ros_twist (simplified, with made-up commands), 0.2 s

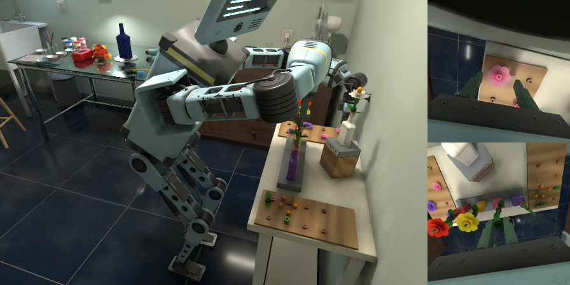R 452 -41 1034, 0 -2 -100, 4 -100 2, 20. L 647 303 829, 0 0 -100, -1 -100 0, 67. Base. Camera 429 -973 1479, -25 80 -55, 95 31 1

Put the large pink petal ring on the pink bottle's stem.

right_twist: {linear: {x: -0.003, y: -0.001, z: -0.026}, angular: {x: 0.00, y: 0.00, z: 0.00}}
right_gripper: {position: 0.015}
left_twist: {linear: {x: 0.001, y: -0.002, z: -0.049}, angular: {x: 0.00, y: 0.00, z: 0.00}}
left_gripper: {position: 0.067}
cmd_vel: {linear: {x: 0.000, y: 0.000}, angular: {z: 0.00}}
